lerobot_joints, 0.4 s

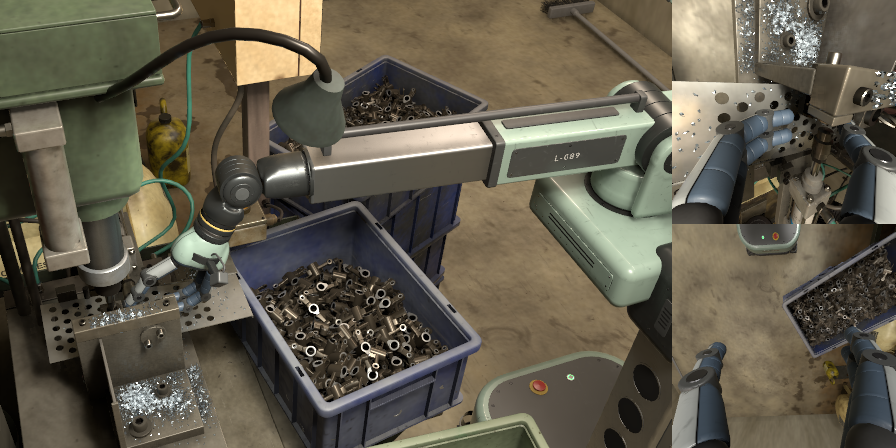R joints -25 116 268 0 -115 -65, 616 90 387, 1 0 -100, 0 100 0, 126, tips 0 -75 146, 12 74 147, -12 74 147. L joints 83 89 260 -5 -61 -169, 121 964 110, -3 48 -88, -5 88 48, 50, tips 0 69 145, 12 2 139, -12 2 139. Torso joints 690. Camera -778 1093 1078, 68 -31 -66, -36 -93 5
{"right_j1.pos": -24.6, "right_j2.pos": 115.6, "right_j3.pos": 268.2, "right_j4.pos": 0.0, "right_j5.pos": -115.2, "right_j6.pos": -65.4, "right_grip.pos": 100, "right_thumb_x.pos": 0.0, "right_thumb_y.pos": -74.9, "right_thumb_z.pos": 145.6, "right_index_x.pos": 11.5, "right_index_y.pos": 73.6, "right_index_z.pos": 146.8, "right_middle_x.pos": -11.5, "right_middle_y.pos": 73.6, "right_middle_z.pos": 146.8, "left_j1.pos": 83.4, "left_j2.pos": 89.3, "left_j3.pos": 260.1, "left_j4.pos": -5.5, "left_j5.pos": -61.1, "left_j6.pos": -168.6, "left_grip.pos": 40, "left_thumb_x.pos": 0.0, "left_thumb_y.pos": 69.4, "left_thumb_z.pos": 145.2, "left_index_x.pos": 11.5, "left_index_y.pos": 1.9, "left_index_z.pos": 138.9, "left_middle_x.pos": -11.5, "left_middle_y.pos": 1.9, "left_middle_z.pos": 138.9, "t1.pos": 690.1}

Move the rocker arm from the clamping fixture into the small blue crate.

{"right_j1.pos": -24.6, "right_j2.pos": 115.6, "right_j3.pos": 268.2, "right_j4.pos": 0.0, "right_j5.pos": -115.2, "right_j6.pos": -65.4, "right_grip.pos": 100, "right_thumb_x.pos": 0.0, "right_thumb_y.pos": -74.9, "right_thumb_z.pos": 145.6, "right_index_x.pos": 11.5, "right_index_y.pos": 73.6, "right_index_z.pos": 146.8, "right_middle_x.pos": -11.5, "right_middle_y.pos": 73.6, "right_middle_z.pos": 146.8, "left_j1.pos": 83.6, "left_j2.pos": 88.5, "left_j3.pos": 266.7, "left_j4.pos": -5.2, "left_j5.pos": -60.8, "left_j6.pos": -168.7, "left_grip.pos": 40, "left_thumb_x.pos": 0.0, "left_thumb_y.pos": 69.1, "left_thumb_z.pos": 145.2, "left_index_x.pos": 11.5, "left_index_y.pos": 2.2, "left_index_z.pos": 138.7, "left_middle_x.pos": -11.5, "left_middle_y.pos": 2.2, "left_middle_z.pos": 138.7, "t1.pos": 690.1}
